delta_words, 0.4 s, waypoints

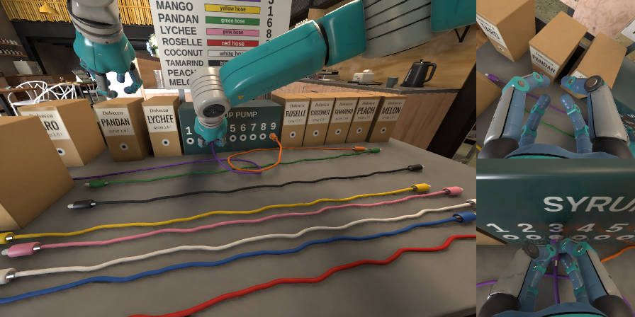R -81 184 491, -13 67 73, 78 53 -34, 5, tips 0 -2 120, 6 0 122, 0 17 122, -16 0 122. L -263 28 400, -42 66 62, 13 -64 76, 25, tips 0 19 123, 19 0 123, 0 -19 123, -20 0 124. Base. Head -20 27. Camera 248, 0 46 89, 100 0 0

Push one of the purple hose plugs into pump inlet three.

R left 1 away 12 tipaway 0 close 5t500523479i464500462m501461465r537501468 L down 1 away 1 close 1t500500500i500500500m500500500r500500500 B500500500
